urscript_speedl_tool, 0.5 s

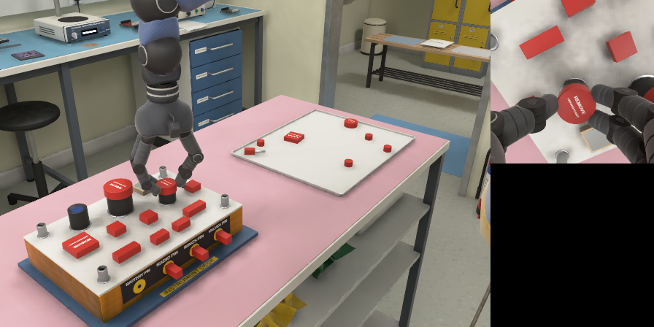R -158 493 872, -2 100 -1, -94 -2 -34, 31, tips 0 -25 176, 15 29 178, -15 28 178. Base. Camera 616, 0 46 89, 100 0 0

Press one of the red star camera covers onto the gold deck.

speedl(in_tool([0.000, -0.003, -0.001, 0.00, 0.00, 0.00]), a=5)
rq_move(172)
set_thumb([0.000, -0.071, 0.020])
set_index([0.000, 0.057, 0.013])
set_middle([0.000, 0.059, 0.013])
set_base([0.000, 0.000, 0.000])
